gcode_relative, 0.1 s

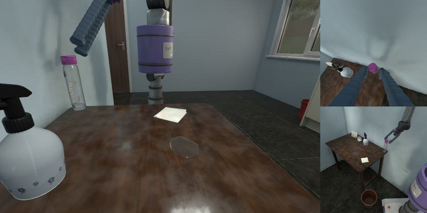R 256 -705 991, 13 -64 -76, -77 42 -48, 48. Camera 880 -979 983, -60 71 -37, 76 65 0

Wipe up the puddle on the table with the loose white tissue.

G91 G1 X13.8 Y7.7 Z-2.3 A-0.1 B2.6 C2.8 S47.9
